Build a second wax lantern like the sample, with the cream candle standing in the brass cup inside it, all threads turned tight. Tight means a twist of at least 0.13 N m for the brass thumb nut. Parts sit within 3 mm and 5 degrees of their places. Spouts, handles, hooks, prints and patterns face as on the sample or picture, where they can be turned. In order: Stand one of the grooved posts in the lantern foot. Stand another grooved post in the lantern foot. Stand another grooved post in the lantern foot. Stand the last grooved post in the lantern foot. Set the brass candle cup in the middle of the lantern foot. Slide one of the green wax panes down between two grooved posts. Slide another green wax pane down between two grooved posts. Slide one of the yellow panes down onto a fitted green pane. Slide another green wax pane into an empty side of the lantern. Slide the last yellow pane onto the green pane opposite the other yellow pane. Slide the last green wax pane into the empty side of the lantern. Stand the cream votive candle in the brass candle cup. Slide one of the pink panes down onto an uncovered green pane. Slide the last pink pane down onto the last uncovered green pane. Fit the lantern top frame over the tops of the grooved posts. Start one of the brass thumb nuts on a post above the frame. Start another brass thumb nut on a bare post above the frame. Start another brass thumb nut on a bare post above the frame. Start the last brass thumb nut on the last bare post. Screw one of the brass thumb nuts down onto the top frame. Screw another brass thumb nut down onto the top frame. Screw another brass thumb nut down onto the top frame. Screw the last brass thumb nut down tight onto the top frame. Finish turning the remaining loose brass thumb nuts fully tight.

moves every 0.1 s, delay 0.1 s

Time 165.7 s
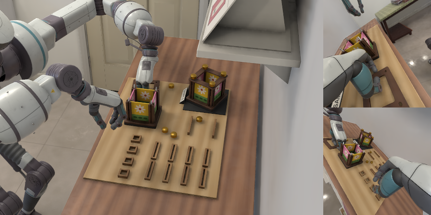C538 R459737526500600502597500526011t521542653i533574654m509574654e354703438 L485776619499600505506495600006t524461633i527424635m509446583e430725737

L500488500t500495498m500499497
L500484500
L500483500
L500487500i500505499m500499499
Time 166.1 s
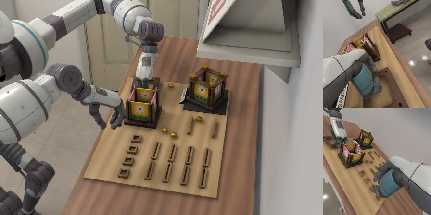C538 R459737526500600502597500526011t521542653i533574654m509574654e354703438 L485771619499600505506495600006t524461633i527424635m509445580e430724736

L500494500
hold
hold
L500488500
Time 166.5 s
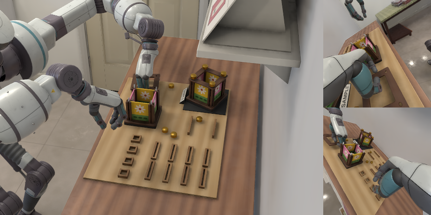C538 R459737526500600502597500526011t521542653i533574654m509574654e354703438 L485769619499600505506495600007t524461633i526424635m509444579e430722736

L500475498500501501500
L500461493500502501500
L499455486500502501500
L499456475500503501500
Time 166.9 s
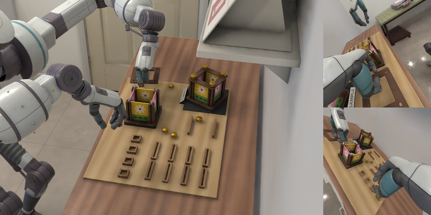C538 R459737526500600502597500526011t521542653i533574654m509574654e354703438 L485756617498600505507496600007t524461633i526424635m509444579e431715735

L498463465500503501500
L499472456500502501500
L498480451500502501500
L498485449500502501500
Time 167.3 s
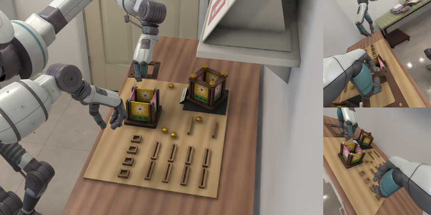C538 R459737526500600502597500526011t521542653i533574654m509574654e354703438 L484742601497600505511495599007t524461633i526424635m509444579e436690723

L498488449499502501500
L498492449499502500500
L498497452499502500500
L499510467499502500500
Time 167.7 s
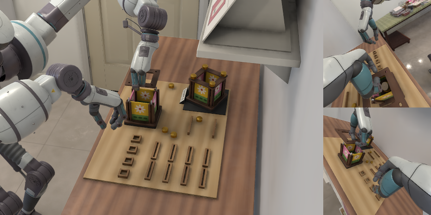C538 R459737526500600501597500526011t521542653i533574654m509574654e354703438 L483737578496600506515495599007t524461633i526424635m509444579e443674704

L500521484499502501500
L501517496
hold
L500500501
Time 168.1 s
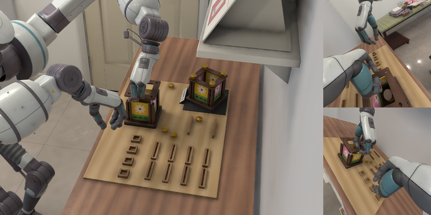C538 R459737526500600502597500526011t521542653i533574654m509574654e353703438 L483743571495600506517495598007t524461633i526424635m509444579e449672695

hold
hold
L500504500499500500500
L499507500
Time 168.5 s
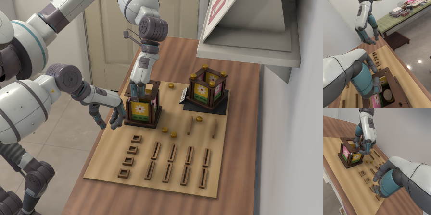C538 R459737526500600502597500526011t521542653i533574654m509574654e353703438 L482743571495600505517496598007t524461633i526424635m509444579e449672696

L498508500499501500500
L499507499
L500507499
L500508500
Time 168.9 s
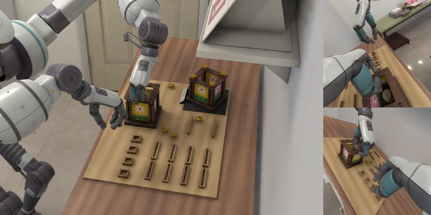C538 R459737526500600502597500526011t521542653i533574654m509574654e354703438 L482746571495600504518497598007t524461633i526424635m509444579e449674697

L500508500
L500508500t501496499i501504498
Lt500499500i500501500
L500502500t500501500i500499500
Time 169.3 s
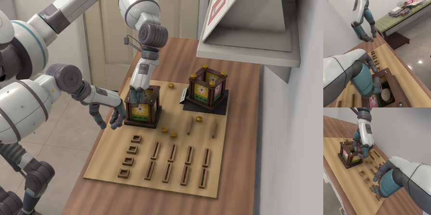C538 R459737526500600502597500526011t521542653i533574654m509574654e354703438 L482750571495600504518497598007t524462634i527424635m509444579e450675696

hold
Lt500501500i500498500
Lt500504500i499495500m500501506
Lt500507500i499492500m500500507
Lt500505500m500500507
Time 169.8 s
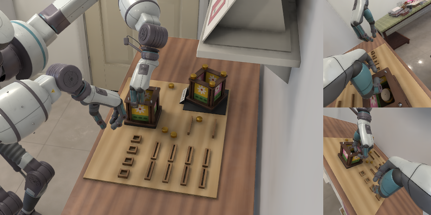C538 R459737526500600502597500526011t521542653i533574654m509574654e353703438 L482750571495600504518497598010t524463634i526422636m509445581e450675697

Lm500500507
Lm500501506
Lm500501504
Lm500500502
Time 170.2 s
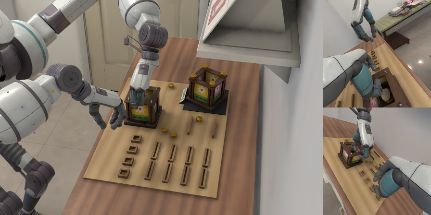C538 R459737526500600502597500526011t521542653i533574654m509574654e354703438 L482750571495600504518497598017t524468634i525415636m509445591e450675697

hold
hold
L500491500e496493499
L500481500e495491499
L499476500
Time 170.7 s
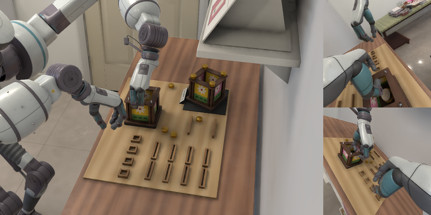C538 R459737526500600502597500526011t521542653i533574654m509574654e353703438 L482749571495600504518497598018t524468633i525415636m509446592e450674696

L500478500
L500486500
hold
hold
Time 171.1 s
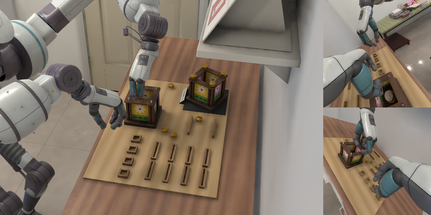C538 R459737526500600502597500526011t521542653i533574654m509574654e353703438 L482740571495600504518497598018t524468633i525415636m509446592e448672697

hold
hold
Lt501503504i500495506m499500505
Lt501515515i501481517m498498525
Lt500528519i503466518m498473550
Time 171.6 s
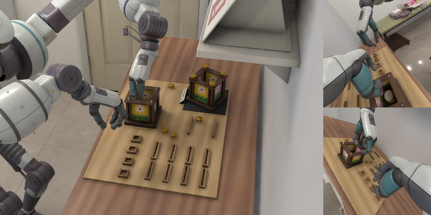C538 R459737526500600502597500526011t521542653i533574654m509574654e353703438 L482740571495600504518497598022t524471637i525411641m508446597e448672697

Lt498536513i504468510m501433552
Lt499528504i507478501m502437532
Lt498514498i506491498m502455508
Lt498506498m501481500
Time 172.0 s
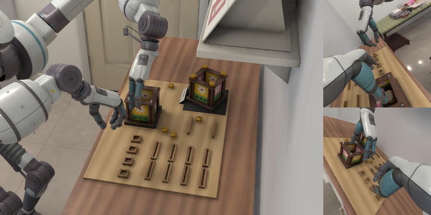C538 R459737526500600502597500526011t521542653i533574654m509574654e353703438 L482740571495600504518497598112t523510653i531373654m509382655e448672697

hold
Lt499497501i500502501m500501500
L502495502500495500500t500491501i500507501m500506500
L503487505500488499500t500488501i500511501m500509500
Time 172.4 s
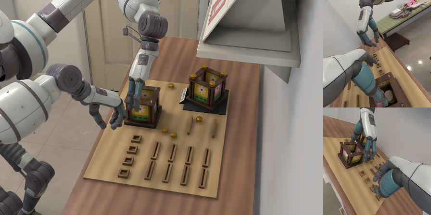C538 R459737526500600502597500526011t521542653i533574654m509574654e353703438 L482740571495600504518497598118t521511653i534372654m509372655e448672697

L506488512500483499500t500488500i500511500m500510500
L509495520500481499500t500490500i500509500m500510500
L513502526500481499500t500490500i500509500m500510500e478495521
L514505527500481499500t500489500i500510500m500511500e477494520
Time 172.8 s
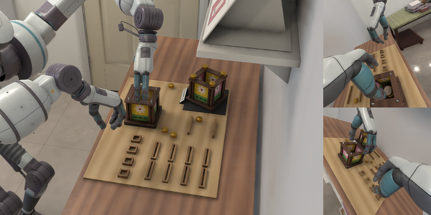C538 R459737526500600502597500526011t521542653i533574654m509574654e353703438 L485736577495600502492497600089t521495653i533387655m509385655e441669702

L514506527500481499500t500489500i500510500m500511500e478494519
L514505527500481499500t500489500i500510500m500511500
L514505527500481499500t500490500i500510500m500510500
L514506527501481499500t500491500i500511500m500510500
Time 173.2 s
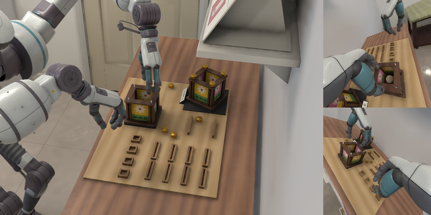C538 R459737526500600502597500526011t521542653i533574654m509574654e353702438 L491738589495600500464498593062t521482653i533400655m509399655e432667711

L514506527501481498500t500492500i500511500m500511500e474480504
L514506527501481498500t500492500i500506500m500511500
L513505527501480499500t500498500i500506500m500505500
L514505527501480499500t500497500i500502500m500504500
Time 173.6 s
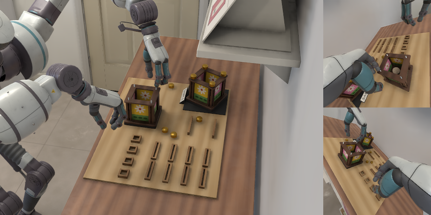C538 R459737526500600502597500526011t521542653i533574654m509574654e354703438 L498741601497600499439499579040t521472653i534410655m509413655e422661714

L514506528501481498500t500499499i500503499m500502499
L514506528501481498500t500501500m500501500e481479491
L514506527501481499500t500501500i500501500e487489497
L514506527501481499500t500497500i500502500m500502500e492496501
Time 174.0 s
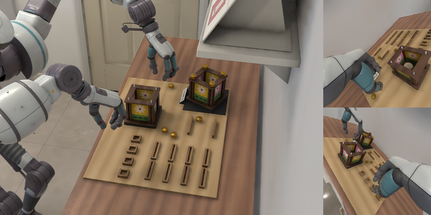C538 R459737526500600502597500526011t521542653i533574654m509574654e354703438 L504743613499600498419500558036t521471653i533415654m509415654e413651711

L514507526501481499500t501492499i500503500m500504499e495500504
L512509524501481499500t500499500i500499500m500499500e499504505
L511512521501480499500t500501500i500499500m500498500e501501500
L510513518501480499500e505503500
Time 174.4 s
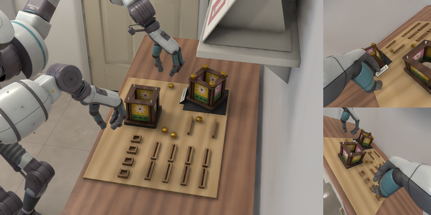C538 R459737526500600502597500526011t521542653i533574654m509574654e354703438 L509747624500600498406501533032t522467653i533415654m509416654e411652714

L508516515501481499500e508501497
L507519514501481499500e509496490
L505522511501481499500e515503493
L504524507501480499500e521513498
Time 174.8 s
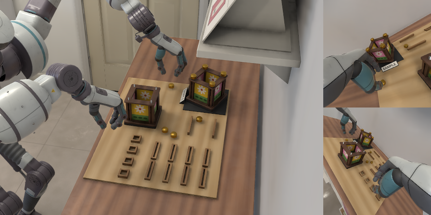C538 R459737526500600502597500526011t521542653i533574654m509574654e353703438 L513754631502600498400502504034t521469653i533415654m509415654e413652712

L503525505501481499500
L501525503501483499500
L500517500500489499500
hold
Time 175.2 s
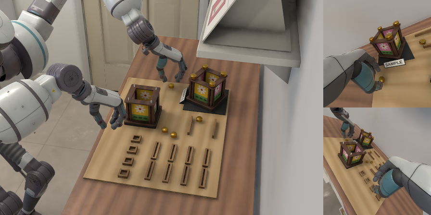C538 R459737526500600502597500526011t521542653i533574654m509574654e354703438 L514764633503600499402503478034t521469653i533415654m509415654e422656709

hold
hold
L501506501501499500500
L502511501
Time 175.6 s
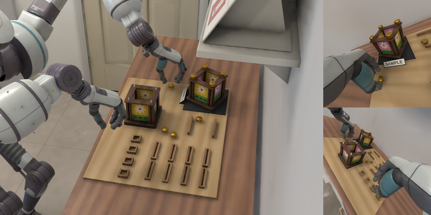C538 R459737526500600502597500526011t521542653i533574654m509574654e353703438 L514765633504600499403504477034t521469653i533415654m509415654e423656708

L502512501
L501511501
L500510500
L500509500
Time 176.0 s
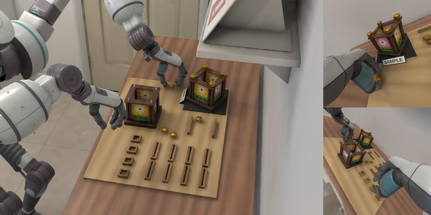C538 R459737526500600502597500526011t521542653i533574654m509574654e354703438 L514770633504600499403503476034t521469653i533415654m509415654e426658708

L500506500
Lt500498500i500503500m500503500
Lt500495501i500506500m500507500
Lt500492501i500509500m500509500
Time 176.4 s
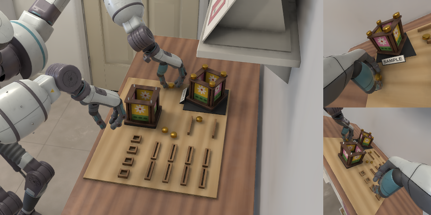C538 R458737526500600502597500526011t521542653i533574654m509574654e353703438 L514771633504600499403503476031t521468653i533417654m509416654e427659708

Lt501489500i500510500m500510500
Lt501494500i500505500m500505500
Lt501492499i500504500m500504500
Lt501493498i500502499m500500499
